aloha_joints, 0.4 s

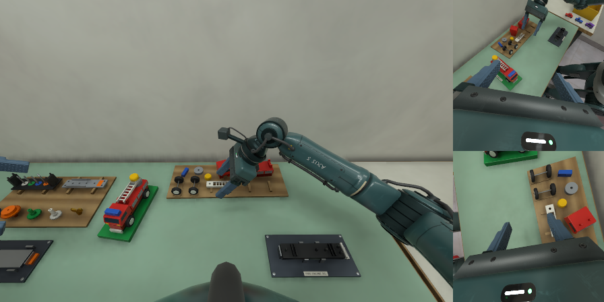R joints 56 25 -59 96 -101 76 -32, 463 15 101, -1 58 -82, 100 1 0, 74. L joints -29 56 65 127 -57 91 -43, 290 335 278, 38 -73 -57, -90 -42 -6, 110. Torso joints 311. Base. Head 0 40. Camera 114 0 509, 77 0 -64, 0 -100 0
[-0.503, 0.973, 1.127, 2.218, -0.990, 1.587, -0.745, 1.00, 0.986, 0.430, -1.026, 1.671, -1.766, 1.335, -0.551, 0.67, 0.311, 0.000, 0.000, 0.000, -0.002, 0.697]

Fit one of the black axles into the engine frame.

[-0.503, 0.972, 1.127, 2.218, -0.989, 1.587, -0.746, 1.00, 1.058, 0.173, -1.081, 1.331, -1.811, 1.269, -0.631, 0.67, 0.311, 0.000, 0.000, 0.000, 0.001, 0.697]
